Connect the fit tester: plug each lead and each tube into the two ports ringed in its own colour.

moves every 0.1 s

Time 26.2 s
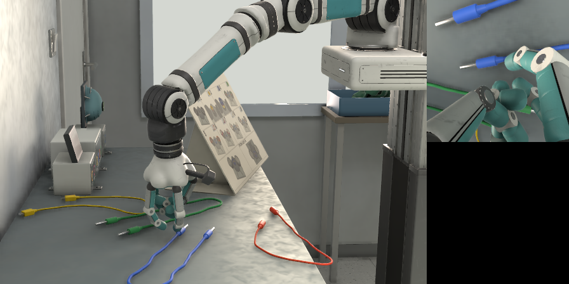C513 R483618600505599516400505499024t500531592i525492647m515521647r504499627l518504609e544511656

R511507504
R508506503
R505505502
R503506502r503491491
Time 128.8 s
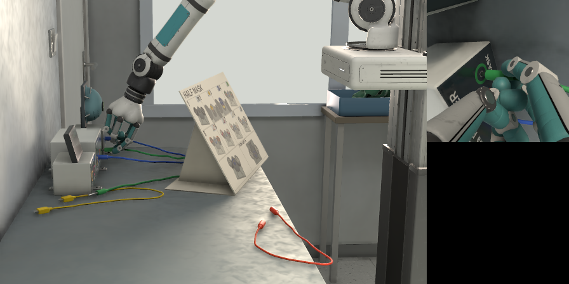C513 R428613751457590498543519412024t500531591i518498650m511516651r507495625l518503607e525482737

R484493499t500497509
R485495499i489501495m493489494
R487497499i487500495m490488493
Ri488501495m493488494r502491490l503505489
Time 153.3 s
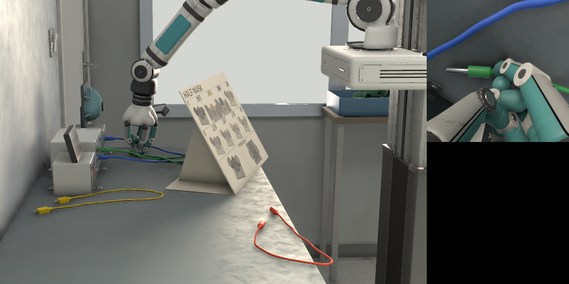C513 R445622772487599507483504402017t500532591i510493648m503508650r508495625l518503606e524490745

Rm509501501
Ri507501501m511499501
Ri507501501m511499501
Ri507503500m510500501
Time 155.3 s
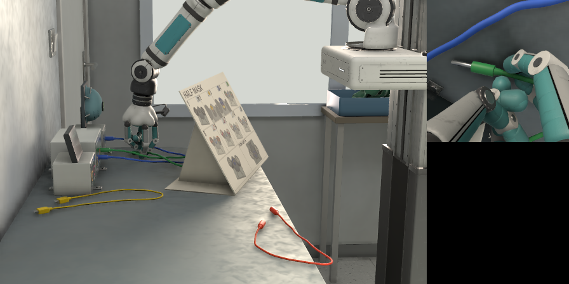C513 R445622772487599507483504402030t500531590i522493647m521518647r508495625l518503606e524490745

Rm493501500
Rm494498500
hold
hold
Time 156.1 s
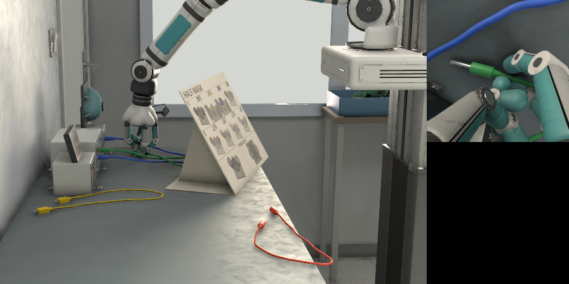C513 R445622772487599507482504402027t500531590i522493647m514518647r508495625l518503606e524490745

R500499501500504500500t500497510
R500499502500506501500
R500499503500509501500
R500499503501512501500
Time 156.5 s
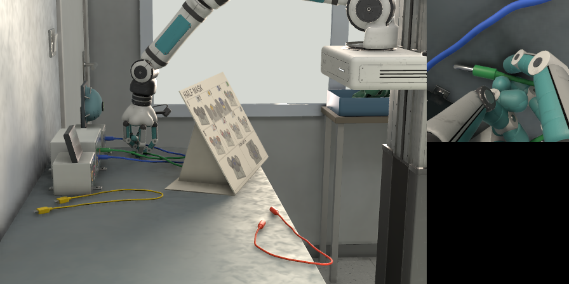C513 R444622773487599508471504404027t500531591i522493647m514518647r508495625l518503606e524491745

R500499503501513501500
R500500504501513501500
R500500504501512501500t500496509
R500499503501510501500
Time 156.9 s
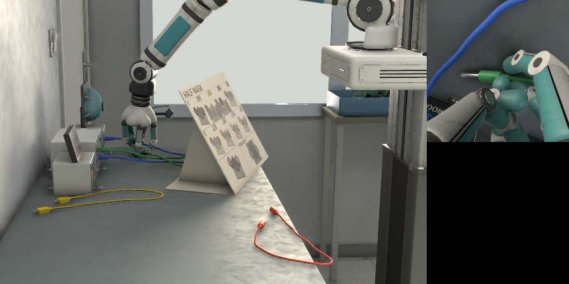C513 R444622774488599512454505411027t500531590i521494647m513518647r508495625l518503606e524491745

R500499502500508501500i500499500m499500500
R500499501500505501500t500497510
R500499501500503500500
Ri500499500
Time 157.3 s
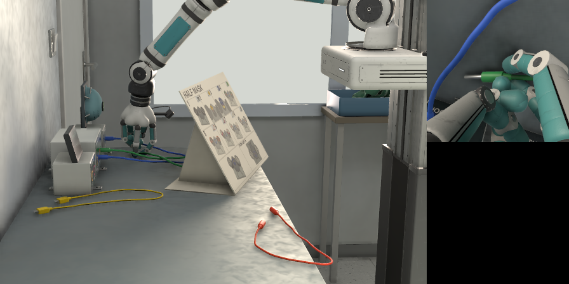C513 R443622775488599513448505415026t500532591i521493647m513518647r508495625l518503606e524492745

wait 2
Ri500501500
Rt500496509i495502500m497495500
hold
Ri494502500m497495500
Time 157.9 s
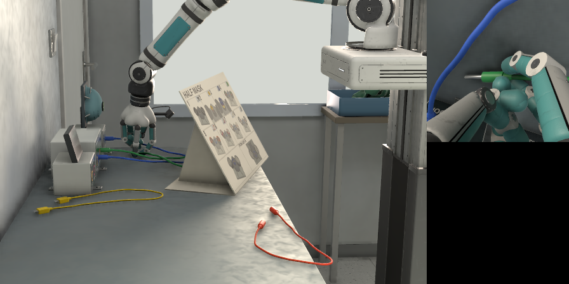C513 R444622775489599513448505415024t500531590i518494647m511516647r508495625l518503606e524492745

Rt500497510i494502500m496494499
Ri494503499m496494499
Ri494503499m497494499
Ri493505498m498492498
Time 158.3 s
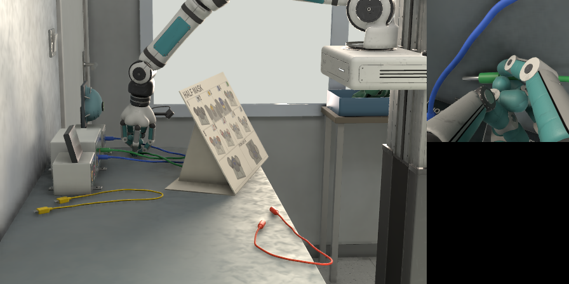C513 R444622775489599513448505415021t500532591i513494647m507513647r508495625l518503606e524492745

Ri494506498m498491497
Ri495506498m499492497
Rt500496509i497506498m500492497
Rm501492497
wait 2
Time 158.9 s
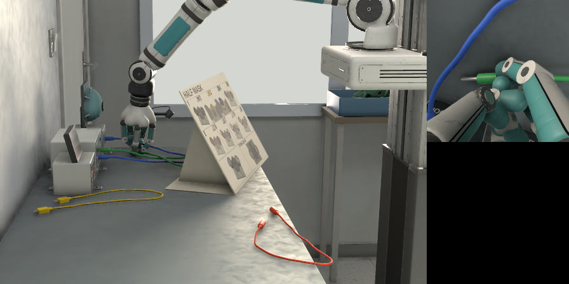C513 R444622775489599513448505415020t500531590i511494648m505512648r508495625l518503606e524492745

hold
R501497500
R501493500
R501488500501498500500
R501481502501494500500
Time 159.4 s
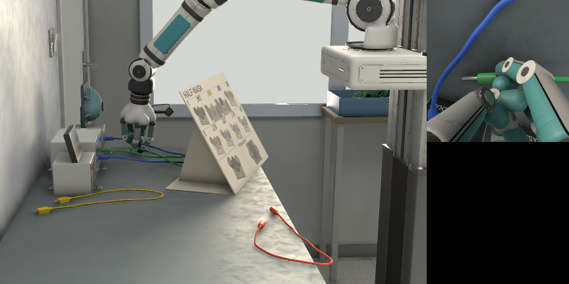C513 R444620775488598513449506414020t500531590i511494648m505512648r508495625l518503606e524490745

R501475504501489500500
R501472506502483499500
R500472507502478498500
R500473508502475498500
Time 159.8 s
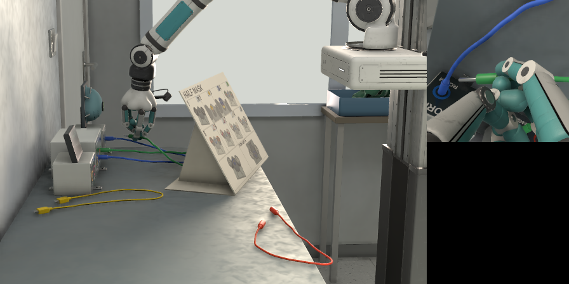C513 R443609777487598513471508405020t500531590i511494648m505512648r508495625l518503606e527482745

R500473509503473499500
R500472509503473500500
R500472509503473500500
R498473508503474500500
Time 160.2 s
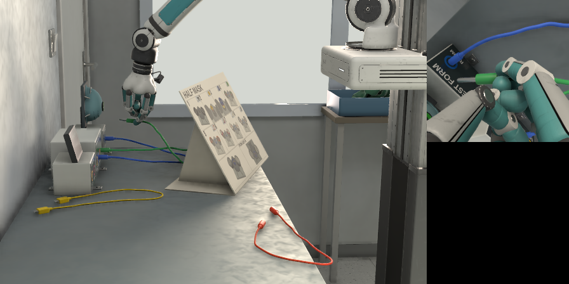C513 R443598781483598511510512401020t500531591i511494648m505512648r508495625l518503606e531475747

R496475507503476500500
R494478506502480500500
R492481504502484500500
R491487502501489500500
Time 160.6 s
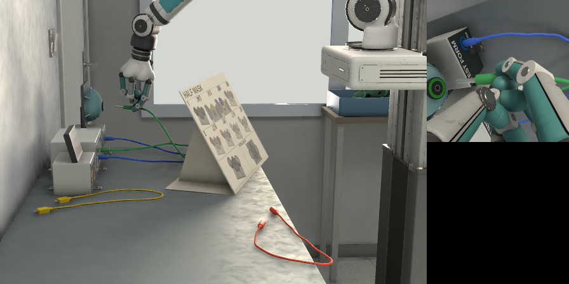C513 R440588784480598508539516409020t500531590i511494648m505512648r508495625l518503606e533471748

R491492500501494501500
R495496500
hold
hold
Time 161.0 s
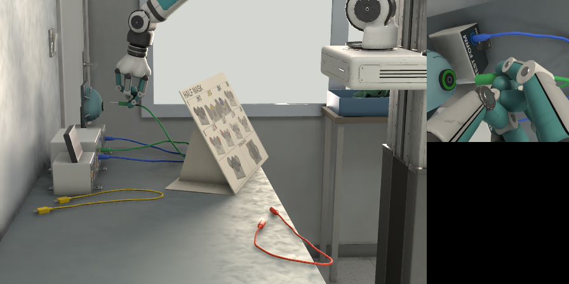C513 R437586784479597508544517412020t500531591i511494648m505512648r508495625l518503606e532472748

R499501500500499499500
R496504500500497498500
R494504499
R493502499500498499500
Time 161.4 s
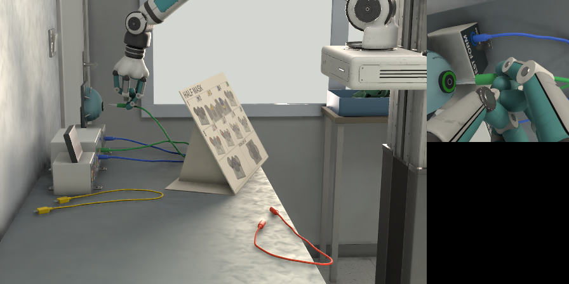C513 R435588784480598507547516413020t500531590i511494648m505512648r508495625l518503606e531475748

R496500499
R499499500
R501499500
hold
hold
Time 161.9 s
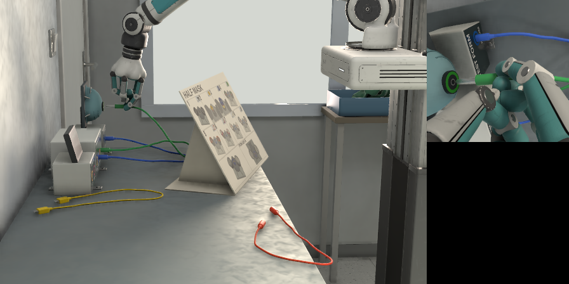C513 R434588784481598507548516414020t500531590i511494648m505512648r508495625l518503606e530477748

R500499500
R499498500
R497498500
R495498499
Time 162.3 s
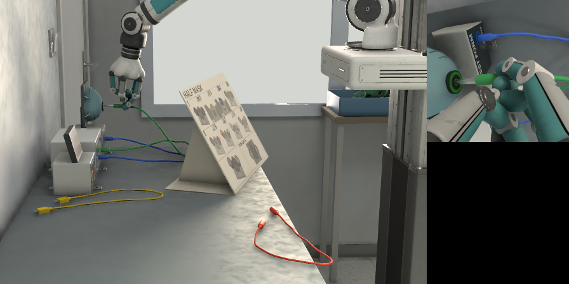C513 R433588784481598507548516414020t500531590i511494648m505512648r508495625l518503606e530478748

R494499499
R494498499
hold
hold
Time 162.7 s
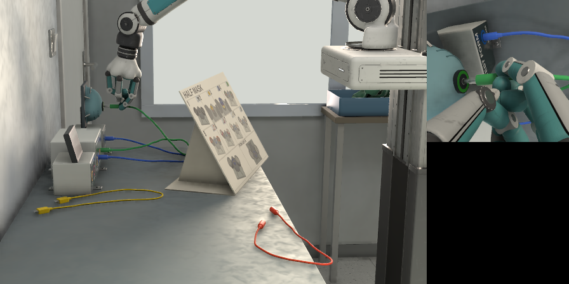C513 R430588783481598507548516414020t500531590i511494648m505512648r508495625l518503606e528481748

hold
R501499500
R501499500500500501500
R500498500500500503500
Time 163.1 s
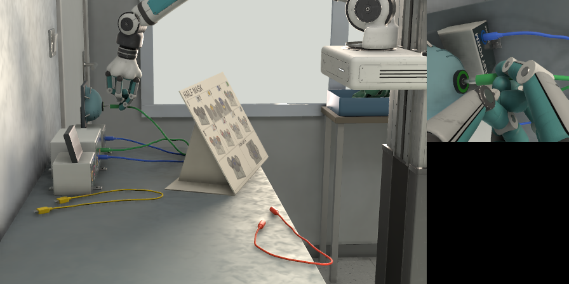C513 R430588783481598507548516414020t500531591i511494648m505512648r508495625l518503606e528480748

R500497500499499506500
R499496499498499509500
R499496499498499511500
R499497499498498513500
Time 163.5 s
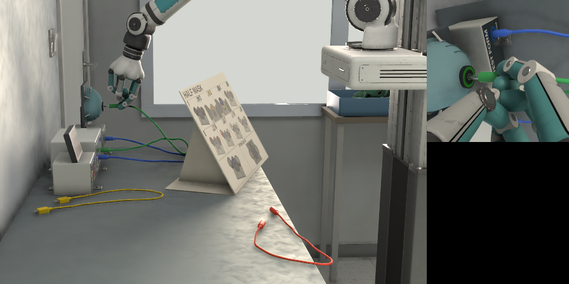C513 R430587783467594504547520414021t500531590i513494648m507513648r508495625l518503606e531475749

R498498500498498513500
R497498500498499510500
R495496500499500507500
R491495499
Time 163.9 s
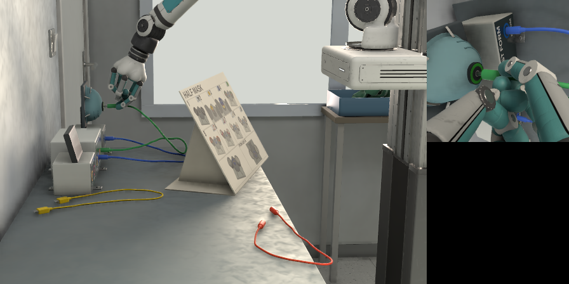C513 R428587783456590502545524414022t500531590i514495649m508513649r508495625l518503606e533472750

R487493498
R485493498
R485494498i490502496m495489495
R487497499t500497509i488501495m492487493
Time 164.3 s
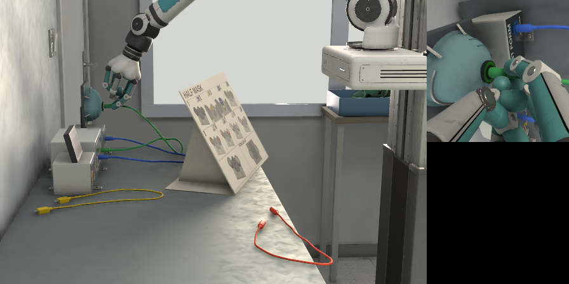C513 R423585783456590502545524414025t500531590i520498650m512516651r508495625l518503606e532475749

R491498500i487500495
R493497500t500497509i489502495m494487494
hold
Rt500497509
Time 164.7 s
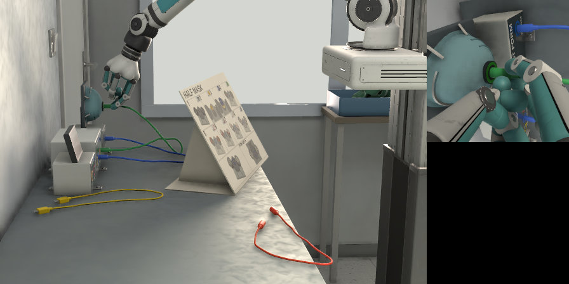C513 R423585783456590502545524414026t500531590i521498650m513517651r508495625l518504606e531476749

hold
R495498500
R498499500
R502500501
R506501501
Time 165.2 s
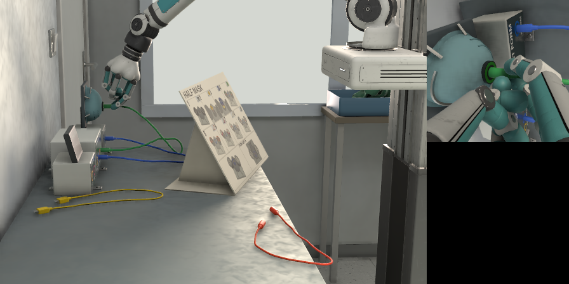C513 R424586783456590502545524414025t500531591i519497650m511516650r508495625l518503606e532475749

R508501501
R509500501t500497510m498489496
R508499501t500497509i496506497m502491497
Ri499507498m505493498
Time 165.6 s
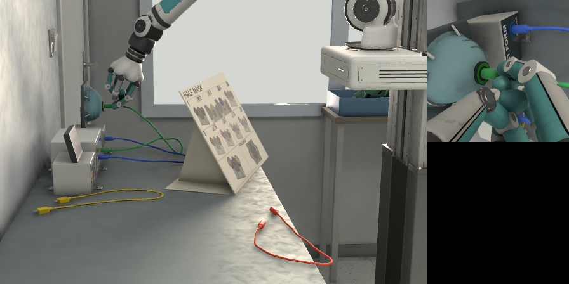C513 R426587783455589502545525414020t500531590i513495648m505512648r508495625l518504606e533473750

Rt500497509i500507499m506494499
Rt500497510i500506499
Rm505494499
Ri506498500m503505500
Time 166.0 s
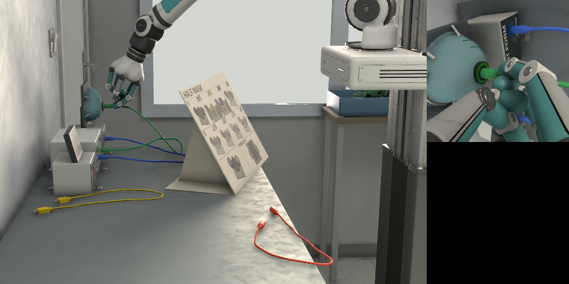C513 R426586783454589502544525414021t500532591i513496648m506513648r508495625l518504606e533472750

hold
Ri505497500m504505500
Ri505498500m504505500r502491490
Rt500496509i503499500m504502500
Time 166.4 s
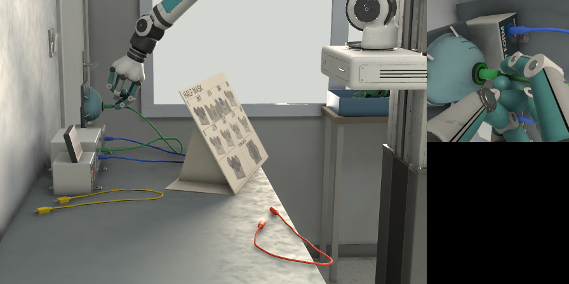C513 R427586783455589502545524414025t500532591i519493648m509518648r508495626l518504606e533472750

Ri502500499m504501499
hold
Rt500497510
hold
Ri501500500
Rm501499500
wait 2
R503494500t500496509
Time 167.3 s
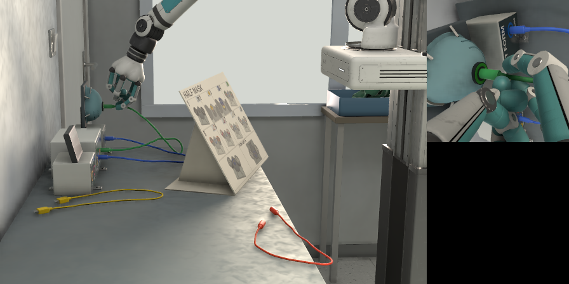C513 R427587783455589502545524414026t500531591i521493647m512518647r508495626l518504607e533473750

R506489499m501500500
R511482494
R513481487500500499500t500497510
R511489473499500498500
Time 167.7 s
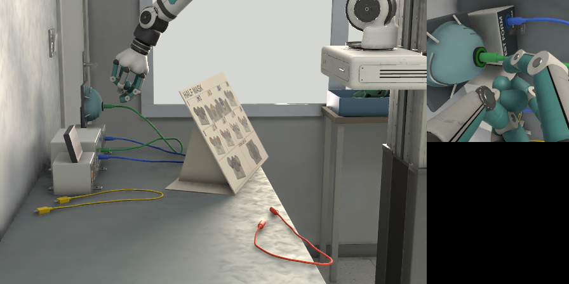C513 R430580781455589502545524414026t500531591i521493647m513518647r508495626l518504606e536466748

R509502459499500496500
R507511450499500496500
R506513448500500496500
R506514448499500496500
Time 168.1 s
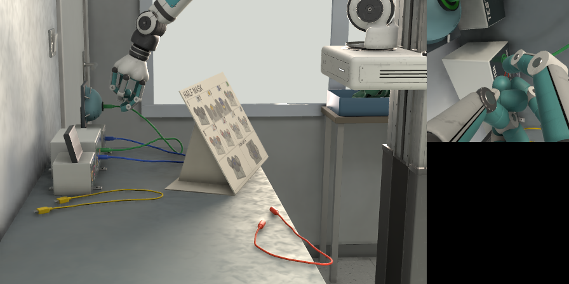C513 R433585758461592501546521414027t500531591i521493647m513518647r508495626l518504607e535463739

R506513448499500496500t500496509
R507514448499500496500
R507513448499500496500
R510514449499500496500t500497510
